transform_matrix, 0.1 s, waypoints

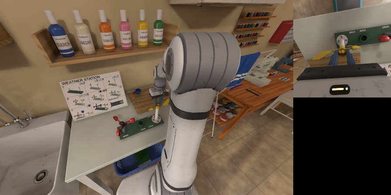R 447 -132 177, 0 0 -100, 2 100 0, 25. Base. Camera 3 120 660, 71 -27 -65, -36 -93 0
matrix: -1.000 0.016 -0.001 0.447 0.016 1.000 0.001 -0.132 0.001 0.001 -1.000 0.177; gripper: 0.025
base: 0.000 0.000 0.000

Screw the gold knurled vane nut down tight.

matrix: -0.999 0.046 -0.001 0.447 0.046 0.999 0.002 -0.132 0.001 0.001 -1.000 0.177; gripper: 0.000
base: 0.000 0.000 -0.001
